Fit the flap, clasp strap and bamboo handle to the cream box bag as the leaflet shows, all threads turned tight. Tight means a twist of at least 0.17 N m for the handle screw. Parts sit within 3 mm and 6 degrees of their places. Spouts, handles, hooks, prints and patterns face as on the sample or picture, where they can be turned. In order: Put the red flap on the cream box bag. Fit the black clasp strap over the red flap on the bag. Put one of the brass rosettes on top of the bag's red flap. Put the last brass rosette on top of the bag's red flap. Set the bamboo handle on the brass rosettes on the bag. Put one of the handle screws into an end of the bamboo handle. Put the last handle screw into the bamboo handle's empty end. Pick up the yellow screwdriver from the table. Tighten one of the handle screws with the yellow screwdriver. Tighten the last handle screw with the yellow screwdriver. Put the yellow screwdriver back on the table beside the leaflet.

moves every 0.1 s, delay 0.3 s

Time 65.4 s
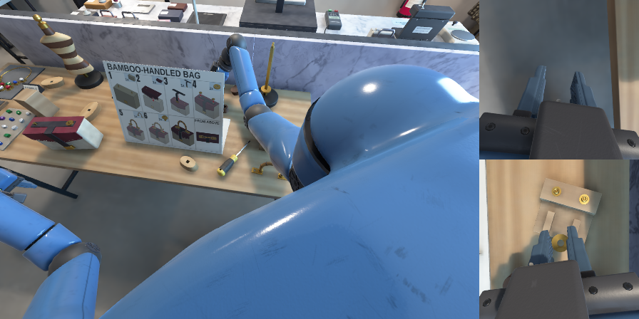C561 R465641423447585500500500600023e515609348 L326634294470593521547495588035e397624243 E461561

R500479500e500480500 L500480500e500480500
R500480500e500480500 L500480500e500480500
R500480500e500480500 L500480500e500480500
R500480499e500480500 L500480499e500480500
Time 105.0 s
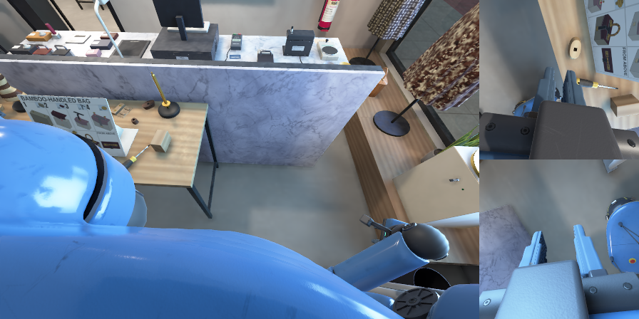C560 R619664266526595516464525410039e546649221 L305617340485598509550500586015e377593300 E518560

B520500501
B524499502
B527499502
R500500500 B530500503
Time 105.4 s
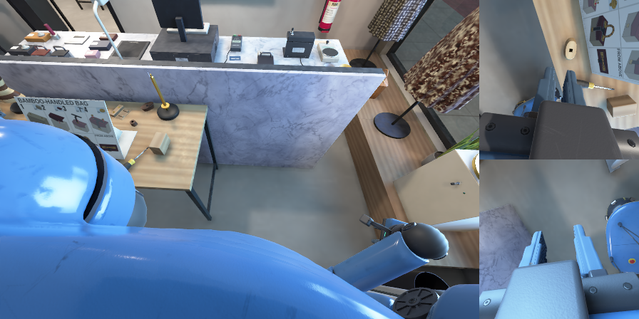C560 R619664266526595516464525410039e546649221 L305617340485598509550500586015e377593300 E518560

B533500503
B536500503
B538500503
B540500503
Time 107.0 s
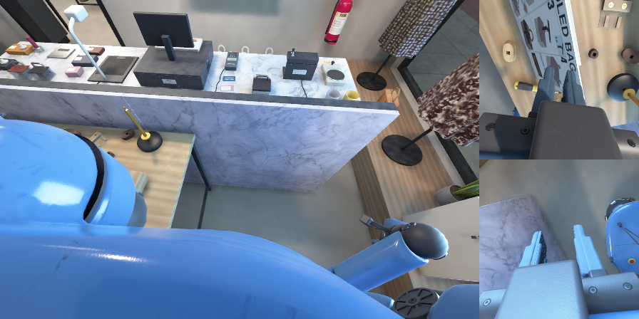C560 R619664266526595515464524410039e545649219 L305617339485599509550500586015e376593297 E518560

B524499502
B521499502
B517500501
B513500501
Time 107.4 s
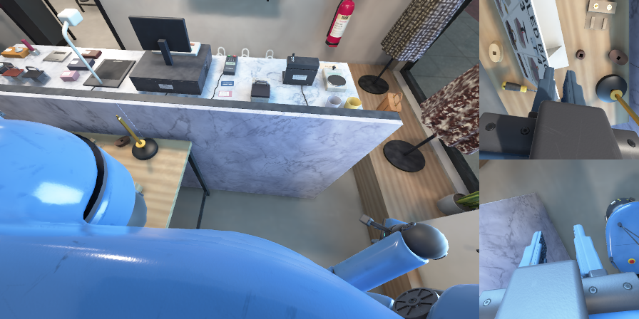C560 R619664266526595515464524410039e545649219 L305617339485599509550500586015e376593298 E518560

B508500501
B504500500
hold
hold
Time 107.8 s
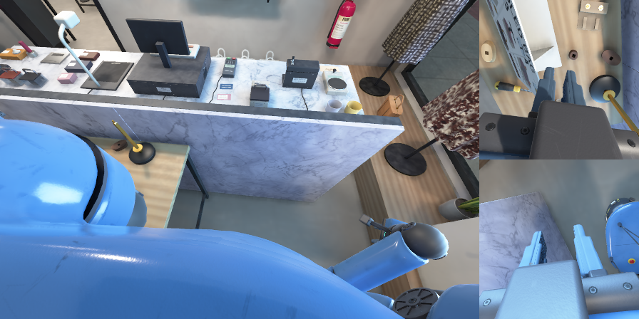C560 R619664266526595515464524410039e546649220 L305617339485599509550500586015e377593299 E518560

hold
hold
hold
hold
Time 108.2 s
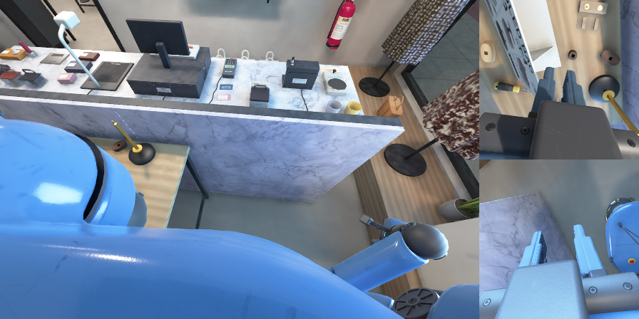C560 R619664266526595516464524410039e546649221 L305617340485598509550500586015e377593300 E518560

B504501501
B510504502
B516506503
B522508505
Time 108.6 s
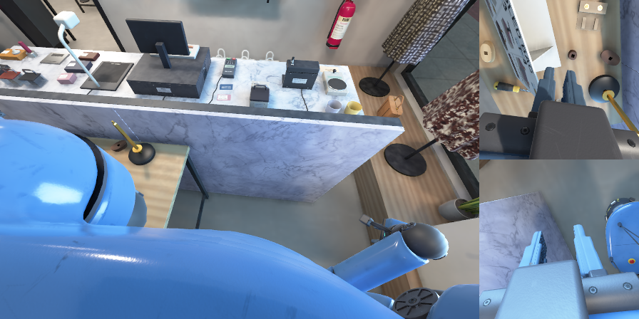C560 R619664266526595516464525410039e546649221 L305617340485598509550500586015e377593300 E518560

B528510506
B533513507
B536514507
B538514508
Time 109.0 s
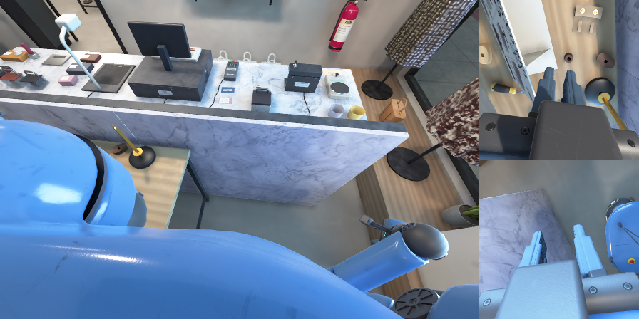C560 R619664266526595516464525410039e546649219 L305617340485598509550500586015e377593298 E518560

B539514508
B539515508
B538515508
B537514508
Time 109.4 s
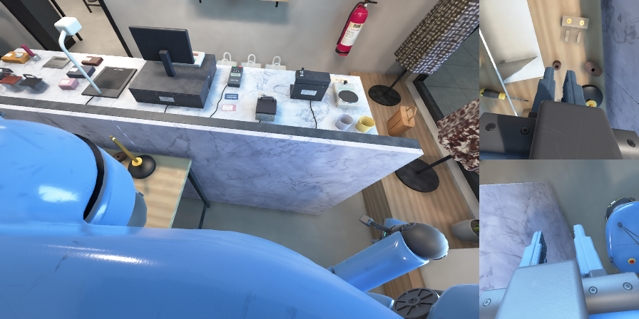C560 R619664266526595516464524410039e546649221 L305617340485599509550500586015e377593299 E518560

B534512507
B530511506
B525510506
B520508505
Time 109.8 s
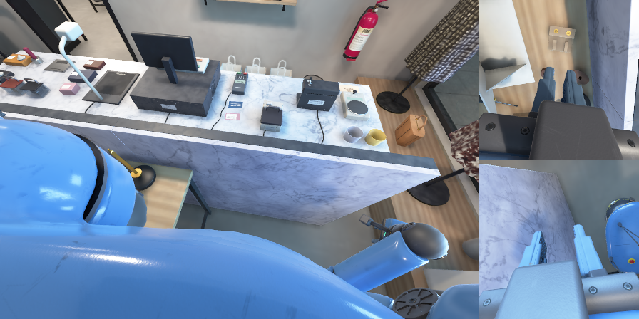C560 R619664266526595515464524410039e546649218 L305618339485599509550500586015e377593297 E518560

B514505503
B508502501
hold
hold
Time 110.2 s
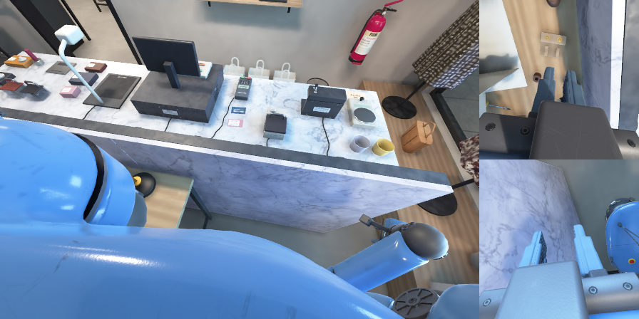C560 R619664266526595515464524410039e546649220 L305617339485599509550500586015e377593299 E518560

hold
hold
hold
hold
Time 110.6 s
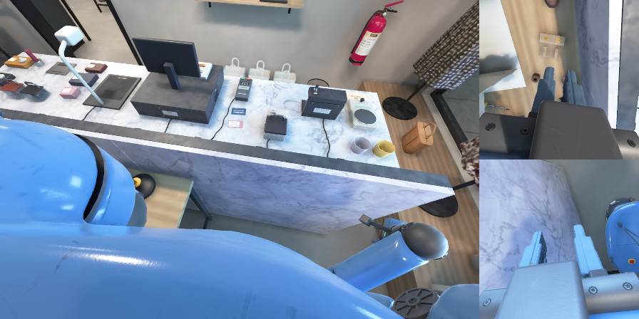C560 R619664266526595516464524410039e546649221 L304617340485598509550500586015e377593300 E518560

hold
hold
hold
hold
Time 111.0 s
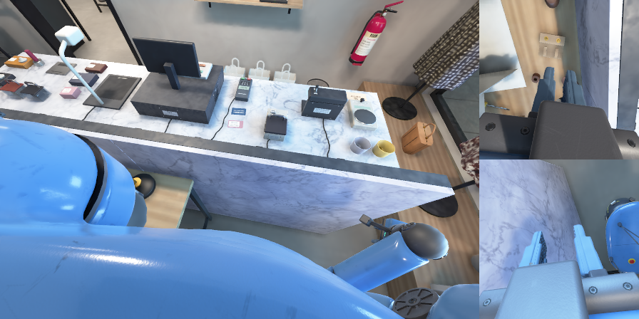C560 R619664266526595515464524410039e546649220 L305617339485599509550500586015e377593299 E518560

R500502500 L500502500
R500506500e500506500 L500506500e500506500
R500510500e501512500 L500511500e500511500
R500514500e501517501 L500515500e500515500
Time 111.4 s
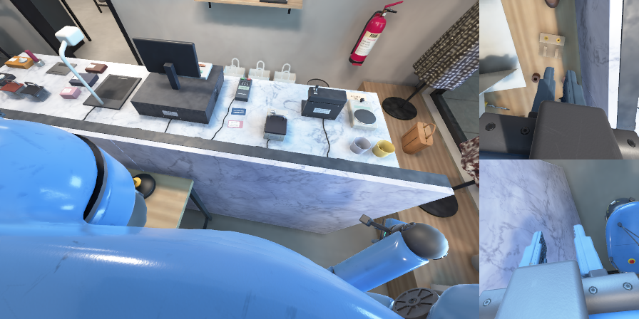C560 R619665266526595516464524410039e546649221 L305618340485598509550500586015e377593300 E518560

R500518500e500519500 L500517500e500518500
R500522500e499520499 L500522500e500521500
R500526500e497520498 L500526500e501523500
R500525500e498520499 L500525500e501523500
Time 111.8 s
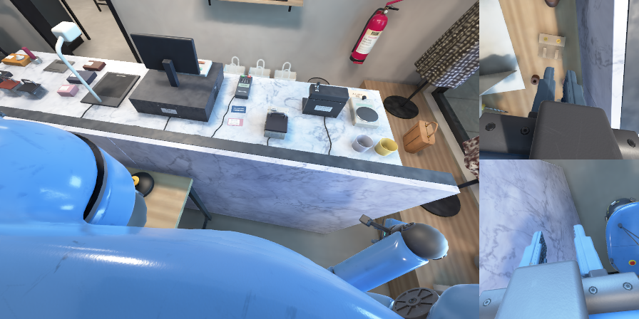C560 R619664266526595516464524410039e546649221 L305618339485599509550500586015e377593299 E518560

R500521500e500521500 L501521500e500521500
R500519500e501521500 L501519500e500520500
R500520500e500520500 L500520500e500520500
R500519500e500520500 L500519500e500520500
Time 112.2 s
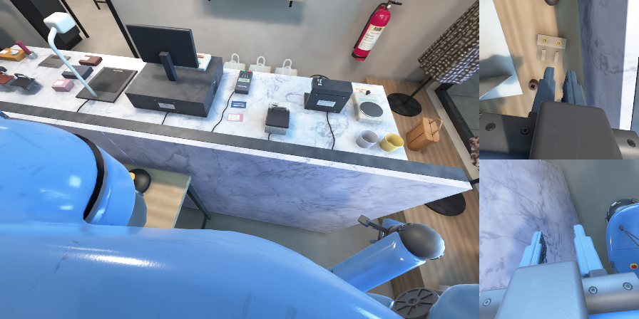C560 R619666266526595515464524410039e545649220 L305619340485598509550500586015e377594299 E518560

R500520500e500520500 L500519499e500520500
R500519500e501520500 L500519499e500520500
R500520499e500520500 L500520500e500520500
R500520500e500520500 L500520500e500520500
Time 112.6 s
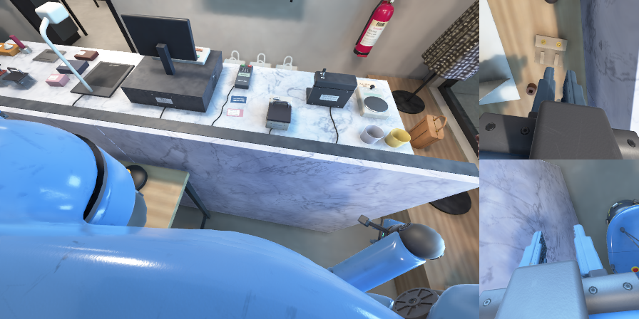C560 R619666266526595516464524410039e545648220 L305619340485598509550500586015e377593299 E518560

R500519500e501520500 L500519500e500520500
R500519500e500520500 L500519500e500520500
R500519500e500520500 L500519500e500520500
R500520500e500520500 L500520500e500520500
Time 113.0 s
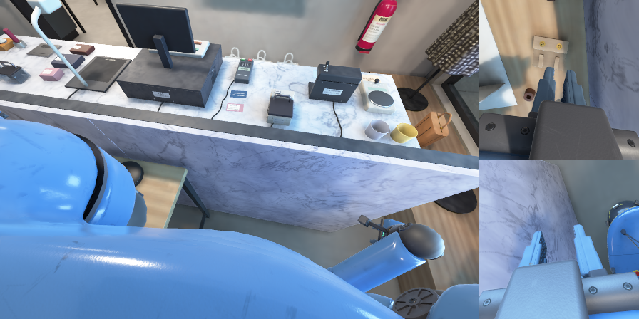C560 R619666266526595516464524410039e545648220 L304619340485598509550500586015e377593299 E518560

R501521500e500520500 L500520500e500521500
R500520499e500520500 L501519500e500520500
R500519500e501520500 L501519500e500520500
R500520500e500520500 L500520500e500520500
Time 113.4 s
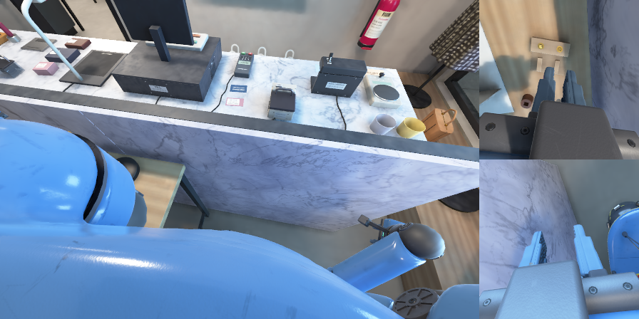C560 R619666266526595516464524410039e545649220 L304619340485598509550500586015e377594299 E518560

R500521500e500520500 L500521500e500520500
R500520500e500520500 L500520500e500520500
R500518500e501520501 L500518500e500519500
R500519500e500520500 L500519499e500520500
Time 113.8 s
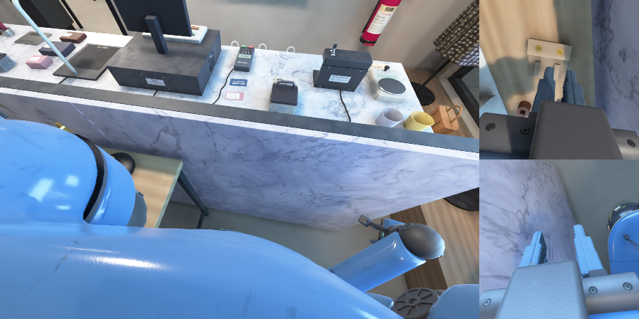C560 R619666266526595515464524410039e545648220 L305619340485599509550500586015e377593299 E518560

R500519500e500520500 L500519499e500520500
R500517500e502520501 L500517500e499518500
R500512500e504519502 L500512500e499515501
R500507500e503513502 L500507500e499510501
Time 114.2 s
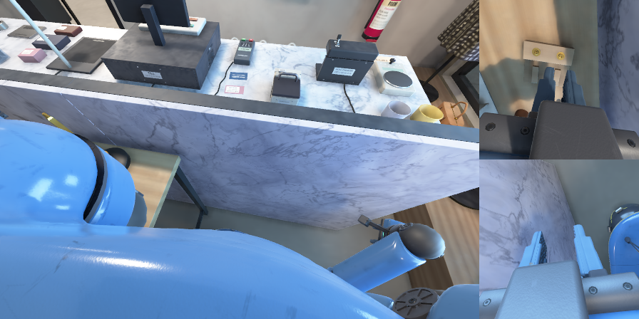C560 R619666266526595516464524410039e545649220 L305619339485599509550500586015e377594299 E518560

hold
R501501499
hold
hold
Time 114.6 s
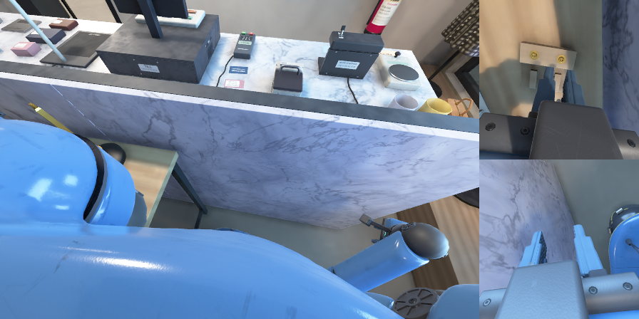C560 R619663266526595516464524410039e546649221 L305617339485599509550500586015e377593299 E518560

hold
L500508502498499497500
L499514503497499495500
L498515503497499494500
L498513503497499495500
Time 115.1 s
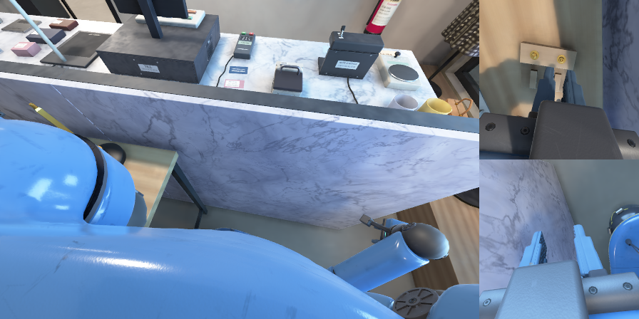C560 R619664266526595516464524410039e546649221 L304617340486599508550500587015e377592300 E518560

L499507502498499497500
R500500500 L500502500
hold
hold
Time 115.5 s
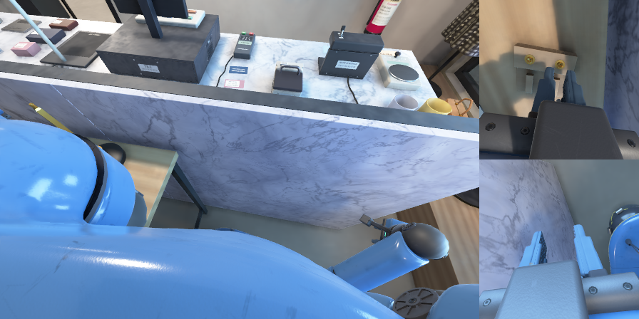C560 R619664266526595516464524410039e546649221 L304624341494600503549500587015e375585301 E518560

L500507500
L499513500
L499514500
L499510500
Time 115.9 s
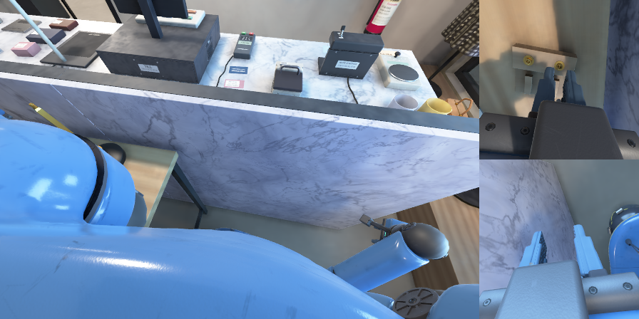C560 R619664266526595516464524410039e546649221 L304624341494600503548500588015e375586301 E518560

L500505500
L500501500
L500500500501500500485
hold
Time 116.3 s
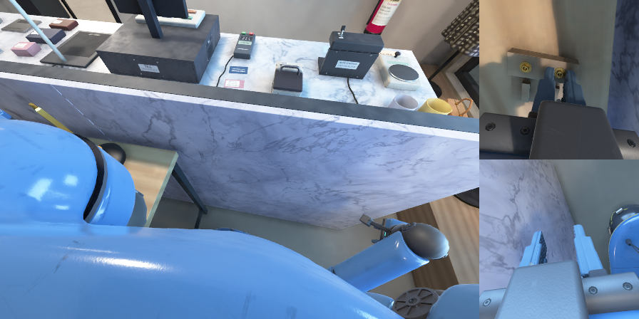C560 R619664266526595515464524410039e546649221 L303629341494600503548500587015e375587301 E518560

hold
hold
hold
hold
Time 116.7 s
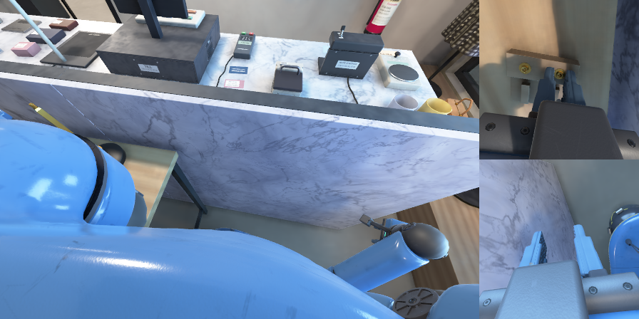C560 R619664266526595516464524410039e546649221 L303629341494600504548499588008e375587301 E518560

L500495500
L500488500500500501500
L500482500500500502500
L500480500501500503500
L499482500502500503500
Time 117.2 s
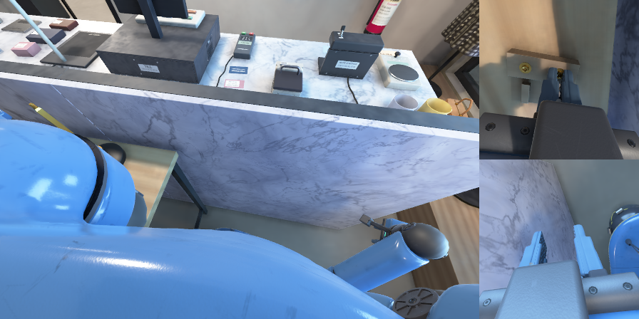C560 R619664266526595515464524410039e546649221 L303628341494600504548499587007e375587301 E518560

L500487500502500502500
L500493500
L500498500
hold
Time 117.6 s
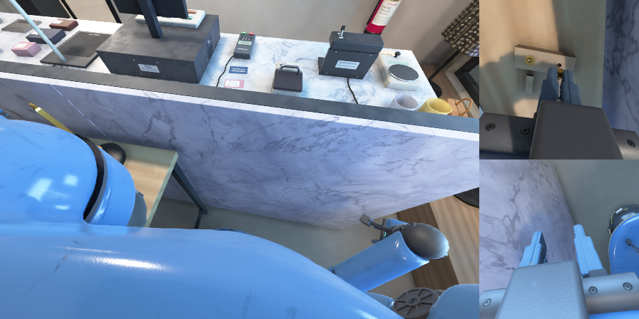C560 R619664266526595516464524410039e546649221 L303620341489599506548500587007e375588301 E518560

L500499500
hold
hold
R500499500 L500499500
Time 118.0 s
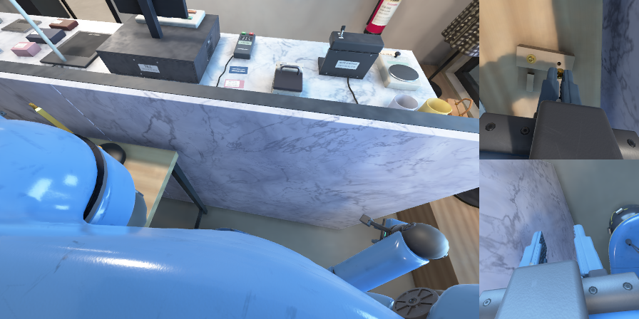C560 R619664266526595516464524410039e546649221 L303619341489599506548499587007e375587301 E518560

R500496500e500495500 L500496500e500496500
R500491500e499490500 L500491500e500491500
R500486500e499485500 L500486500e501486500
R500483500e499482500 L500482500e500483500
R500479500e501480500 L500478500e500480500
